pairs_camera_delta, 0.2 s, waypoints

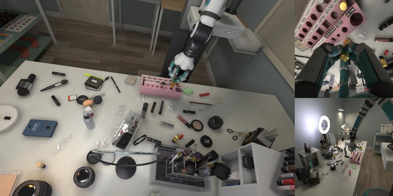R 149 -108 731, -28 63 73, -17 71 -68, 15, tips 0 -13 147, 14 -4 147, 10 14 147, -9 13 147, -13 -4 146. Base. Camera 661, 14 -59 -80

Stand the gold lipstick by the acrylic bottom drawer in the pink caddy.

position x=-13 y=-21 z=+33 rotation rx=+4.6 ry=+9.5 rz=+12.0 grip=-14 thumb thumb_x=+0 thumb_y=+13 thumb_z=-7 index index_x=-17 index_y=+7 index_z=-10 middle middle_x=-9 middle_y=-15 middle_z=-10 ring ring_x=+11 ring_y=-14 ring_z=-10 little little_x=+13 little_y=+4 little_z=-8 | base forward=+1 left=+0 turn_left=+0.0
